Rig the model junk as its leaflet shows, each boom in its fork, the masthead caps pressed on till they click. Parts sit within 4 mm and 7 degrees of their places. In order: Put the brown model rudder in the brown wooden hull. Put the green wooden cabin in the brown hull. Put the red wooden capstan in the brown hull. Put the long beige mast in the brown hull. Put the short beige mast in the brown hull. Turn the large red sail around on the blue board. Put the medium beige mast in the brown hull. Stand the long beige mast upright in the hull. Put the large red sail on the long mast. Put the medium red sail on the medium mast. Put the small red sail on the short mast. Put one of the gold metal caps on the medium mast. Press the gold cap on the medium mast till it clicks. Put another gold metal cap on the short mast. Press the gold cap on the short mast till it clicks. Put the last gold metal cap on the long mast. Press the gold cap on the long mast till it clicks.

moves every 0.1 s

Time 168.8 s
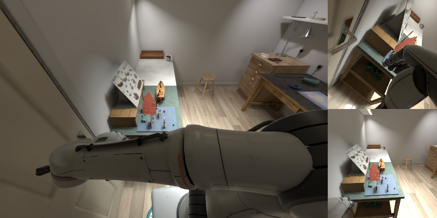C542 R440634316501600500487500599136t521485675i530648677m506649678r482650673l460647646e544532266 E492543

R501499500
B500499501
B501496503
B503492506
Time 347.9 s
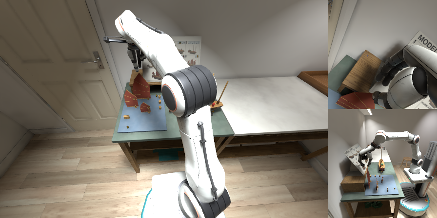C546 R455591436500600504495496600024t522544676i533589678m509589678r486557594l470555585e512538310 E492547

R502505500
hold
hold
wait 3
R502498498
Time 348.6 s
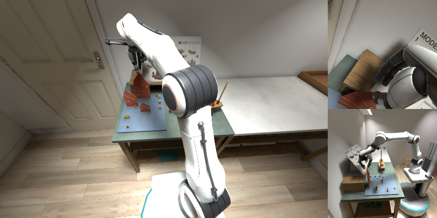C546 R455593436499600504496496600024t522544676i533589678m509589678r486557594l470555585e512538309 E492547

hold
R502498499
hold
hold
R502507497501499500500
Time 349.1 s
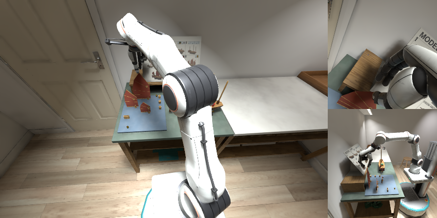C546 R456592436499600504496496600024t522544676i533589678m509589678r486557594l470555585e512537309 E492547

R502516496
R502523496501499500500
R502525496501498500500
R501525496501499500500
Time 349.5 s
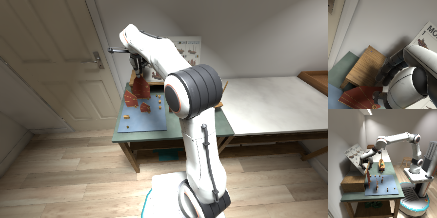C546 R456602435499600505493495600024t522544676i533589678m509589678r486557594l470555585e513536307 E492547

R501522497
R501516498
R502511499
hold
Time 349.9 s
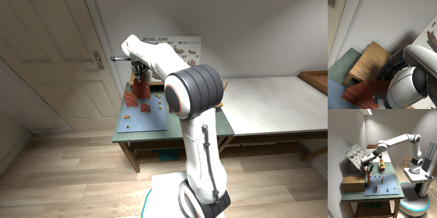C546 R456610434499600506493494600024t522544676i533589678m509589678r486557594l470555585e513536307 E492547

R501500499
hold
R501499499
Rt500502500i500499500m500497500
Rt500504500i500496500m500495500
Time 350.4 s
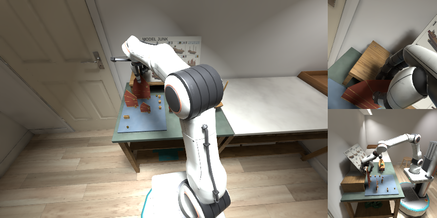C546 R456610434499600506493494600023t522544676i533589678m509589678r486557594l470555585e513536307 E492547

Rm500495500
Rt500504500i500496500m500495500
Rt499503500i500496500m500495500
Rt499503500i500496500m500495500
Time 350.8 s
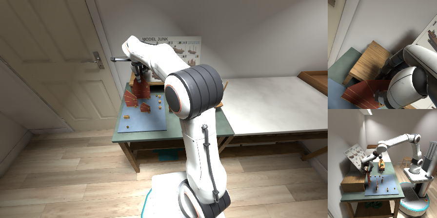C546 R456610434499600506493494600013t522549676i533584678m509582678r486557594l470555585e513536307 E492547

Rt500503500i500496500m500495500
Rt500504500i500496500m500495500
Rt500504500i500496500m500495500
Rt500504500i500496500
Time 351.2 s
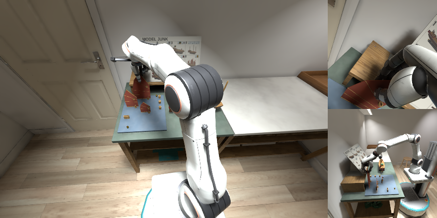C546 R456610434499600506493494600003t521553676i533579678m509576678r486557594l470555585e513536307 E492547

Rt500504500i500496500
Rt500499500i500496500m500500499
Rt500505498i500498499m500496498r500500499
Rt502517494i498494497m499490495r500501496l500501497
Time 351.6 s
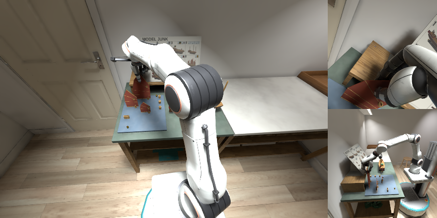C546 R456610434499600506493494600000t521554677i534575678m509575678r486557594l470555585e513536307 E492547

Rt503529489i497490495m499485493r500500496l501500496
Rt504531487i497488494m499485492r500500496l501501496
Rr500500496l501501496
Ri498488495m497485492r500500496
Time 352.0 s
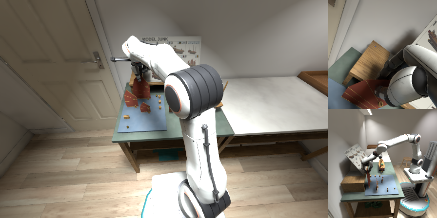C546 R456610434500600506493494600000t522557676i533575677m511574678r486557589l470557580e513536307 E492547

Rt503529488r500501496l500501497
Rm498484492r500501496l500501497
hold
R501497499r500501496l500501497
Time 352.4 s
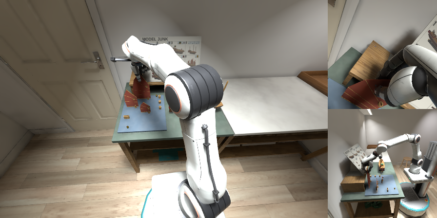C546 R456610434499600506493494600000t522557676i534575677m511574678r486558584l469558576e513536307 E492547

R501493497501500500500
R501486495503500500500r500501497l500501497
R501481493503500500500r499502498
R501480493503500500500
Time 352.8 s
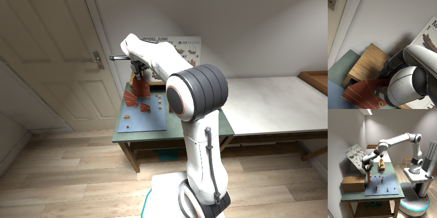C546 R456605433500600509493491599000t523557676i534575677m512573678r486559580l469559573e515534304 E492547

R501482496
R501485498
R501492499
R501497499
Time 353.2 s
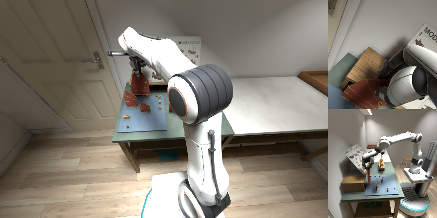C546 R456600432500599511493489599000t523557676i534575677m512573678r485560580l469559572e515534302 E492547

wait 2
Rm496484491r500501499l502498502
hold
Rl501498503
Rl501498503
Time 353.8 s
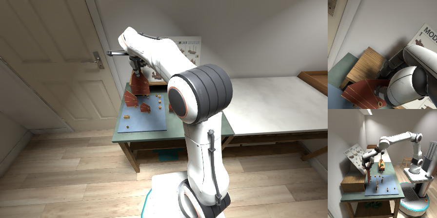C546 R456600432500599510493490599000t523557676i534575677m512573678r486560580l470557574e515534302 E492547

Rl502498502
Rl502498502
hold
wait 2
R505491498
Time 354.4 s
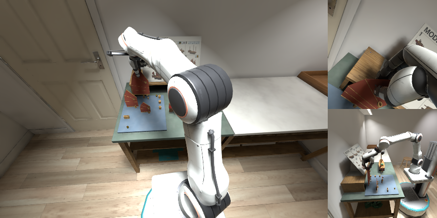C546 R456600432500599510493490599000t523557676i534575677m512573678r486561580l470555576e515534302 E492547

R510484496
R521477493
R531476491
R539473489499499500500
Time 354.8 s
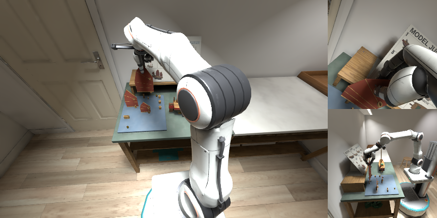C546 R466590429500599511493489599000t523557676i534575677m512573678r486561580l470555576e519531297 E492547

R541473487
R542471488
R542471487
R541471487
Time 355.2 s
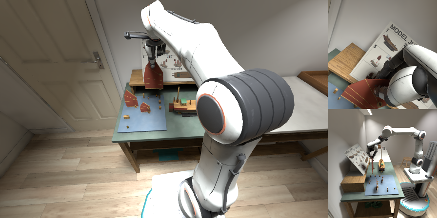C546 R484578424499599510492490599000t523557676i534575677m512573678r486561580l470555576e526528288 E492547

R542471488499499499500
R542471488
R541472488
R541471487
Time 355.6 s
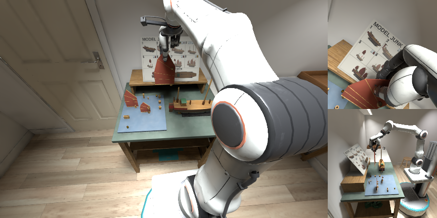C546 R502566419499600510491490599000t523557676i534575677m512573678r486561580l470555576e530527281 E492547

R542472487
R542471488499499499500
R541472488
R541472488
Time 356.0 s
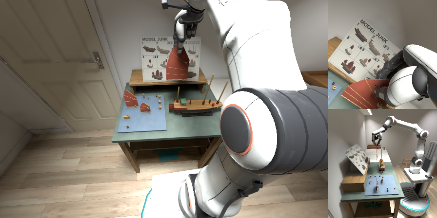C546 R520553414499600510490490599000t523557676i534575677m512573678r486561580l470555576e532526277 E492547

R541472488
R542471488499499500500
R541472488
R541473489499500499500
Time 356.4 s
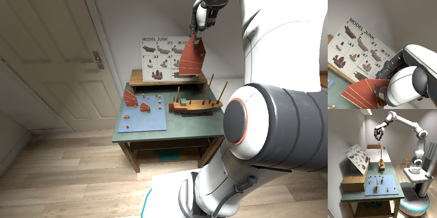C546 R538541409499600509489491599000t523557676i534575677m512573678r486561580l470555576e533527278 E492547

R541473489
R537475489499500499500
R532479491
R522492494
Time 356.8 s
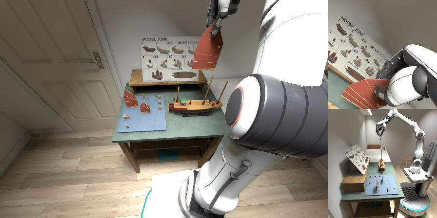C546 R553531404499600509489491599000t523557676i534575677m512573678r486561580l470555576e536527283 E492547

R512504497
R505506499
R501502499499500499500
hold
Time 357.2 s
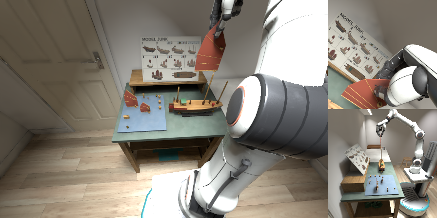C546 R555533404500600508488492599000t523557676i534575677m512573678r486561580l470555576e536527283 E492547

hold
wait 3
R500500500
hold
hold
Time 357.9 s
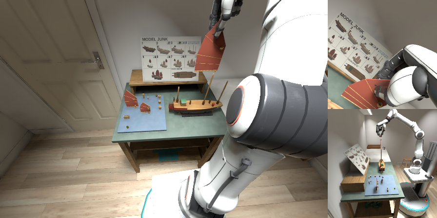C546 R555533404500600508488492599000t523557676i534575677m512573678r486561580l470555576e536527284 E492547

hold
R500502496501499501500
R501505494
R501505495
